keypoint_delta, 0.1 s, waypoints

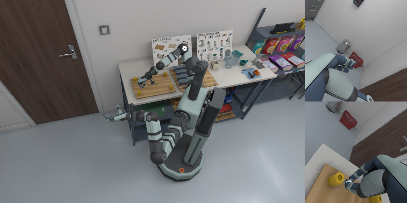R -47 1148 1110, 0 100 0, -100 0 5, 0, tips 13 31 104, 14 47 105, 6 36 58, -8 35 51. L -213 900 667, -69 5 73, 67 -34 66, 81, tips 13 10 103, 18 -89 104, 3 -89 105, -11 -90 102. Base. Camera 2081, 3 77 64, 100 -4 0

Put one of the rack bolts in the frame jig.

R501500502499500499499500499t501505498i501496498m500500501r500500500 L499500500502500502501500503 B501502505
